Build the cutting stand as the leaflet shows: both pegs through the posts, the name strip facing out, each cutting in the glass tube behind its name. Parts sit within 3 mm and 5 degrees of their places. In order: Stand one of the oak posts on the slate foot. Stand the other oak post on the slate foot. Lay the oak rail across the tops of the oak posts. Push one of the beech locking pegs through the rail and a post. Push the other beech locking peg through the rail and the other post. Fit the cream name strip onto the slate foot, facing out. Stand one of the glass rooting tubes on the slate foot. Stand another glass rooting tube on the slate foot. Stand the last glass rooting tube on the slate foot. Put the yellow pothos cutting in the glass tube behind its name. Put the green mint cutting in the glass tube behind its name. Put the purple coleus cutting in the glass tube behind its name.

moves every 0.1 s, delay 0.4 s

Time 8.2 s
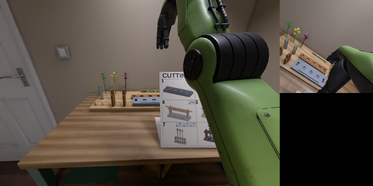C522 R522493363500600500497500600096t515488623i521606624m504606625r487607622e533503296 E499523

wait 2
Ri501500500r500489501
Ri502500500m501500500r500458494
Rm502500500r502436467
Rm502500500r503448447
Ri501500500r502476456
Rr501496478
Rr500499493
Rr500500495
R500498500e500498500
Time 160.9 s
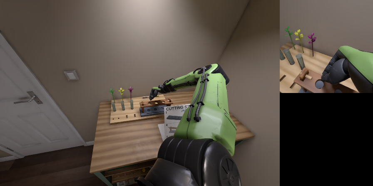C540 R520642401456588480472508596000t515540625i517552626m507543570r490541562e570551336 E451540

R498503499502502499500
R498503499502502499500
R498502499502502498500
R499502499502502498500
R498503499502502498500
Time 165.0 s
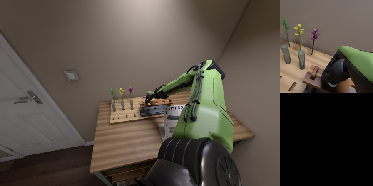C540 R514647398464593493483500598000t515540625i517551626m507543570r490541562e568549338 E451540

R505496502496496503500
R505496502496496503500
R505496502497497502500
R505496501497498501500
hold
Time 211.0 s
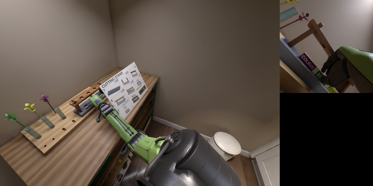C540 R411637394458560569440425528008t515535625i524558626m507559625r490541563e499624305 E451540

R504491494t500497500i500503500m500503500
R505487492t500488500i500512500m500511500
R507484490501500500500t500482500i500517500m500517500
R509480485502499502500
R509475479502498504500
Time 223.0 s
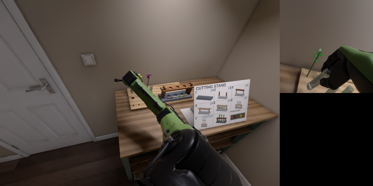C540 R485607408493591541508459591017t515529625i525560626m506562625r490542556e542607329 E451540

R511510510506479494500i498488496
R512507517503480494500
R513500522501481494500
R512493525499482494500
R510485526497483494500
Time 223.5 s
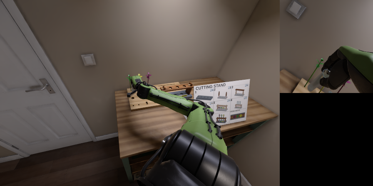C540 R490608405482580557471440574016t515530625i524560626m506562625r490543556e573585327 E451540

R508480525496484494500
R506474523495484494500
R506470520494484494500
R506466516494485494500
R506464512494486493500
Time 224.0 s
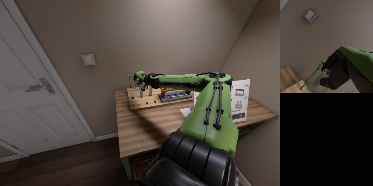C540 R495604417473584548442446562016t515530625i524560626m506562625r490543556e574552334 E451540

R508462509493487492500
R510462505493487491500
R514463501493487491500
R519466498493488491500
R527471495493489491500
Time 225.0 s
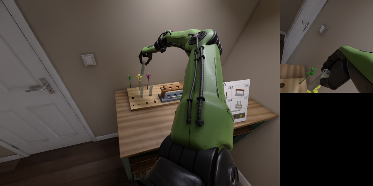C540 R514570423485598512407482533016t515530625i524560626m506562625r490543556e551524340 E451540

R560528490496503496500
R556531490497504497500
R547530491498505497500
R537526492498505498500
R527520494498504498500
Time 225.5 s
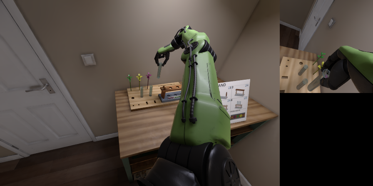C540 R543576418494600505405493531016t515530624i524560626m506562625r490543556e554535342 E451540

R518513495499503499500
R509506498
R503502499
R500500500500500499500
hold
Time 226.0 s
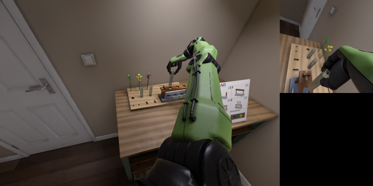C540 R561589414497600502408497538016t515530624i524560626m506562625r490543556e561543341 E451540

hold
hold
hold
hold
R499499499
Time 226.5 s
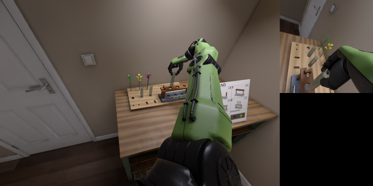C540 R562589414498600502408498539016t515530624i524560626m506562625r490543556e561544341 E451540

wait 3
R500500500500501501500
R500501500499503502500
R500501499498503502500
R500500499499503501500
R500500500499503501500
R500500500499503501500
R500501499499503501500
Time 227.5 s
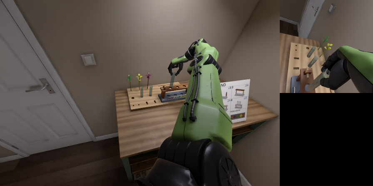C540 R562590414496600500409496541016t515530624i524560626m506562625r490543556e562544341 E451540

R500503499499502501500
R500505500
R500506500500501500500
R500506500
R499506499
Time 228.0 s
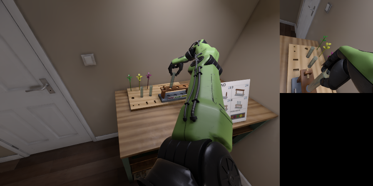C540 R562591414494600498411495546016t515530624i524560626m506562625r490543556e562544340 E451540

hold
R500501500
hold
hold
hold
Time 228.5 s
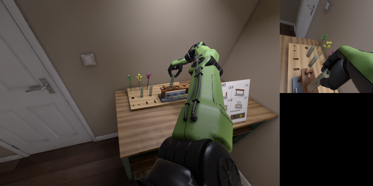C540 R562593414494600498412495546016t515530624i524560626m506562625r490543556e563545340 E451540

hold
R500507499
R500515499
R500522500500501500500
R500525500500503500500
R499528500500504500500
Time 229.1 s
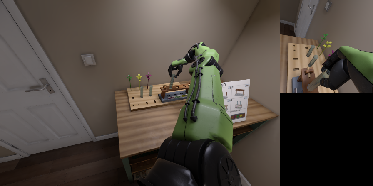C540 R562595414494600498412495547016t515530624i524560626m506562625r490543556e564545340 E451540

R499527500500504500500
R500522499500503500500
R501516499501503500500
R501512499
R500508499500502500500t503518495i497487495
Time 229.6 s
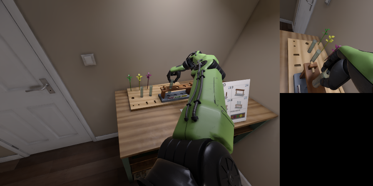C540 R562608414494600498414496551016t515530624i524560626m506562625r490543556e567548338 E451540

R500507500500502500500
R500506500
R500503500500501500500
hold
Ri498489496m500494497
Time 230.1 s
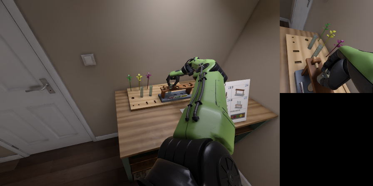C540 R562615414494600498416495554016t515529625i524559626m506562625r490543556e568550338 E451540

hold
hold
R500499499e501497500
R500496500e501494500
R499494500e500493500
hold
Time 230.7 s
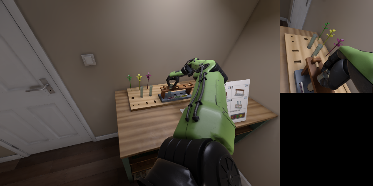C540 R562615414494600499417495555016t515529625i524559626m506562625r490543556e569550338 E451540

hold
hold
hold
hold
R501499500500501499500
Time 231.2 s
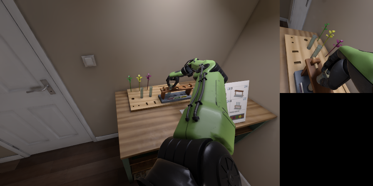C540 R562616414494600498417495555017t515529625i524559626m507562625r490543556e569550337 E451540

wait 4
R499501500
R499505500e500504500
R500507499e500508500
R501505499e500507500
R500502500t501519494m500495498e500503500
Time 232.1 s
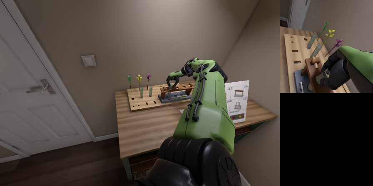C540 R562616414494600498417496556017t515529625i524559626m507562625r490543556e568550338 E451540

hold
hold
hold
hold
R500498500e500497500
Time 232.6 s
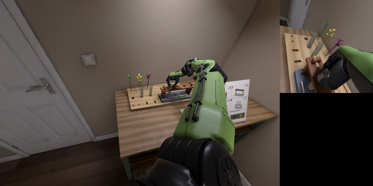C540 R562615414494600498417496556016t515529625i524559626m507562625r490543556e568550338 E451540

R500495500e500493500
R500494500e500493500
hold
hold
hold
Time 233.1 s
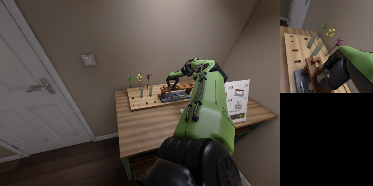C540 R562616414494600498417496556017t514529625i524560626m507562625r490543556e568550337 E451540

hold
R499499499499499499500
R499499498498498498500t504519494m499493498
R499499498
hold
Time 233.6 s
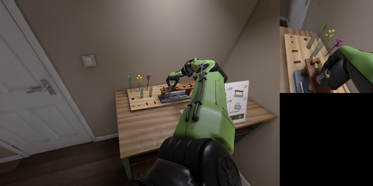C540 R562616414494600498417496556017t514529625i524560626m507563625r490543556e568550337 E451540

hold
hold
hold
hold
R500499500
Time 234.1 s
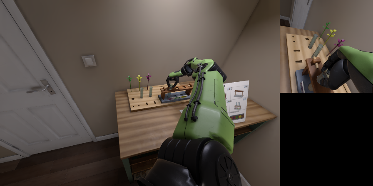C540 R562616413496600497416499554016t515529625i524560626m506562625r490543556e568550338 E451540

hold
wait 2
R500503500e499503500
R500507500e499507500
R500508500e499508500
hold
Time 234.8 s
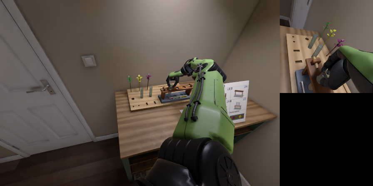C540 R562616413496600497416499554016t515529625i524560626m506562625r490543556e568550338 E451540

hold
hold
R501502500t502518495
R501498500e500496500
R501495500e500492500
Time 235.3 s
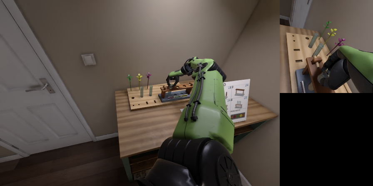C540 R562615414496600497416499554016t515530625i524560626m506562625r490543556e567549338 E451540

R500493500e500491500
Re500495500
hold
hold
R500500500
hold
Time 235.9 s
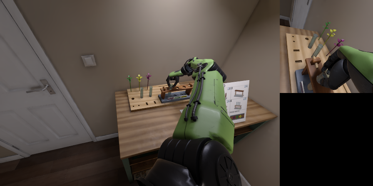C540 R562615414496600497416499554016t515529625i524560626m506562625r490543556e567550338 E451540

hold
R499500500501500499500
R498501501
hold
Rt501519494
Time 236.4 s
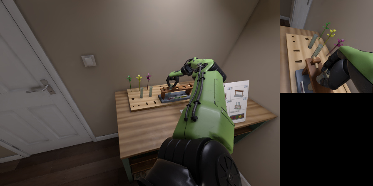C540 R562615413496600497416499554016t515529625i524560626m506562625r490543556e567550338 E451540

R500499500
hold
R499500499
R499503499e500504500
R500506499e500507500
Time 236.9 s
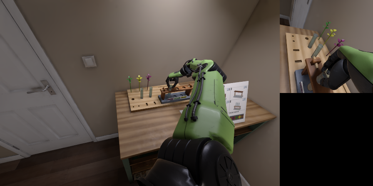C540 R562617414497600497416499554016t514530625i524560626m506562625r490543556e568550338 E451540

R500506500e500507500
hold
hold
hold
R501503499t504518494
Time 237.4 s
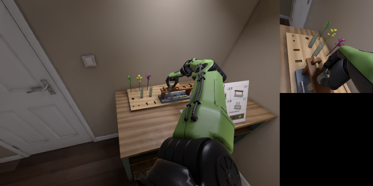C539 R562616414497600498416499554016t513530624i524560626m506562625r490543556e568550339 E451540

R501498499e501496499
R500494499e501491499
R499492499e500491499
hold
R500498499
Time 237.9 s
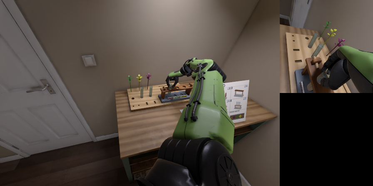C540 R562616414497600497416499554016t514530624i524560626m506562625r490543556e568550338 E451540

hold
hold
hold
R499496499500499500500
R499494499500498500500
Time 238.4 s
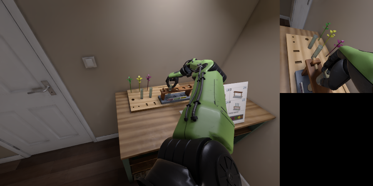C540 R562617414497600497416499554016t514530624i524560626m506562625r490543556e568550338 E451540

R499495500
hold
hold
hold
R500502499
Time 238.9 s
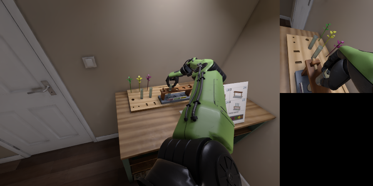C540 R562616414497600497415499553016t514530624i524560626m506562625r490543556e567549338 E451540

R500507499e501508500
R500513500e500514500
R500513500e500515500
hold
R500504499
hold
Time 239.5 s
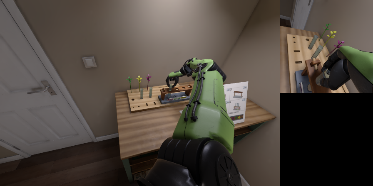C540 R562616413497600497415499553016t514530624i524560626m506562625r490543556e567551338 E451540

hold
hold
R501500500
R501496500e501494499
R501493500e502490499
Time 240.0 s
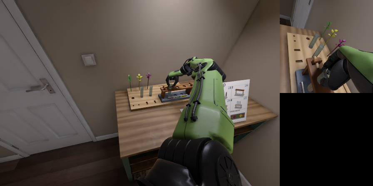C540 R561615414497600498415499553016t514530624i524560626m506562625r490543556e567549339 E451540

R500493499e501492499
hold
hold
hold
hold
R500499500500501501500
